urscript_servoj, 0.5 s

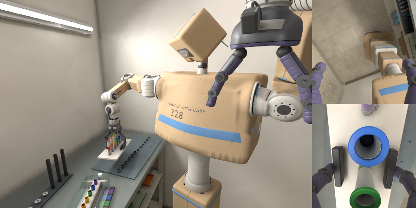R joints 84 114 -108 130 -70 -13 -18, 106 -516 141, 0 0 -100, -51 86 0, 92, tips 0 -55 146, 0 54 147. L joints 166 6 -146 83 -84 77 -142, 328 243 569, 0 0 -100, 0 -100 0, 126, tips 0 75 146, 0 -74 147. Torso joints 665. Base. Camera 644 296 646, -73 -64 -25, -65 76 -1
servoj([1.4639, 1.9961, -1.8909, 2.2645, -1.2152, -0.2342, -0.3092]) # right
rq_move(68) # right
set_thumb([0.000, -0.055, 0.146]) # right
set_index([0.000, 0.054, 0.147]) # right
servoj([2.9037, 0.1045, -2.5475, 1.4485, -1.4682, 1.3520, -2.4711]) # left
rq_move(0) # left
set_thumb([0.000, 0.075, 0.146]) # left
set_index([0.000, -0.074, 0.147]) # left
set_torso([0.665])
set_base([0.000, 0.000, 0.0000])

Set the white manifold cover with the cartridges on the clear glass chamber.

servoj([1.4621, 1.5732, -1.8282, 2.2559, -1.2729, -0.2273, 0.0374]) # right
rq_move(97) # right
set_thumb([0.000, -0.008, 0.137]) # right
set_index([0.000, -0.011, 0.127]) # right
servoj([2.9059, 0.1084, -2.5433, 1.4533, -1.4702, 1.3503, -2.4688]) # left
set_base([0.000, 0.000, 0.0002])
